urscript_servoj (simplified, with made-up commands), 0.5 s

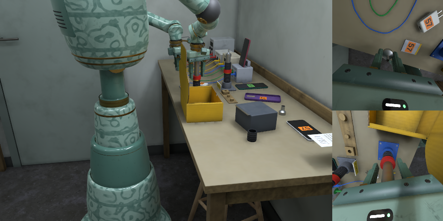R joints 56 10 -93 69 -144 82 136, 416 -33 933, 1 2 -100, -100 8 0, 52. L joints 48 28 -78 68 -145 76 3, 465 202 910, 6 -2 -100, -32 -95 0, 28. Torso joints 551. Base. Camera -440 -1150 1346, 48 79 -39, 85 -53 -3
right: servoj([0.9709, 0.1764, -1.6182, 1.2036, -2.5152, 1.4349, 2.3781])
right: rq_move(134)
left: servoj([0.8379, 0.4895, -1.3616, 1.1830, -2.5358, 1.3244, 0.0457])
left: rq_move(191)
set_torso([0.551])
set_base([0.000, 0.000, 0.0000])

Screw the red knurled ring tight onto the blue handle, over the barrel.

right: servoj([1.0676, 0.1544, -1.7750, 1.1921, -2.3530, 1.3355, 1.5813])
left: rq_move(214)
set_base([0.000, 0.000, 0.0007])
